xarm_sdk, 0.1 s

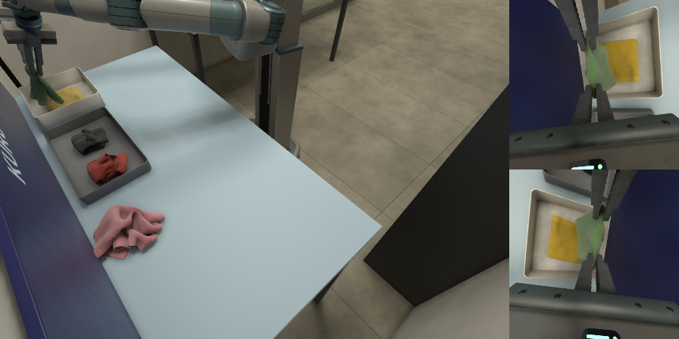R 851 -143 201, 26 31 -91, 91 24 34, 8. L 828 -48 202, 38 -14 -92, -91 -24 -34, 10. Base. Camera 546 1077 765, -28 -55 -79, -89 45 0
right.set_servo_cartesian([851.4, -142.7, 200.8, 159.6, -12.5, 109.1])
right.set_gripper_position(55)
left.set_servo_cartesian([827.8, -48.0, 201.8, -159.6, -12.3, -80.0])
left.set_gripper_position(66)
base.move(0.0, 0.0, 0.0)

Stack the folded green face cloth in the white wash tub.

right.set_servo_cartesian([855.6, -143.2, 195.5, 158.2, -12.2, 109.2])
right.set_gripper_position(30)
left.set_servo_cartesian([831.2, -48.3, 196.6, -158.6, -12.1, -80.4])
left.set_gripper_position(35)
